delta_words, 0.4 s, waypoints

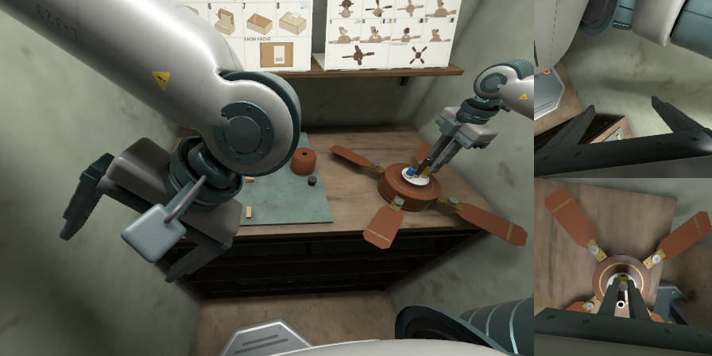R 515 422 447, 0 100 0, 3 0 -100, 20. L -190 265 109, -70 70 -12, -71 -68 16, 128. Base. Camera 554, 0 73 68, 100 0 0

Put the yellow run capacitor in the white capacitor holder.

R right 4 down 1 near 2 tipaway 0 close 20 L right 0 B500500500
